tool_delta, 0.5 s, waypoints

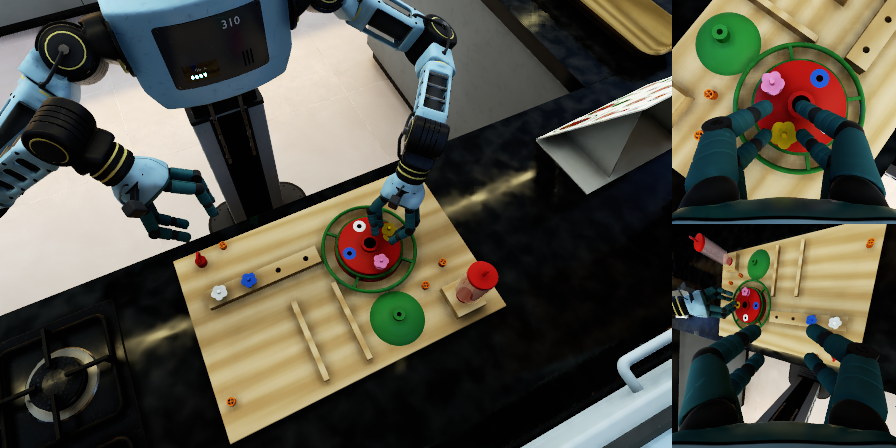R -226 607 325, 58 81 -13, -74 45 -50, 46, tips 19 -31 131, 19 31 131, -19 31 131, -19 -31 131. L 118 795 393, -25 86 -45, -88 0 48, 22, tips 19 19 131, 19 -19 131, -19 -21 132, -19 22 132. Base. Camera 880, 1 89 46, 100 -1 0

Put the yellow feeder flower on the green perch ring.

R500501500500500500501t500500500i500500500m500500500r500500500 L497498501500500500501t500500500i500500500m500512496r500486496 B500500500
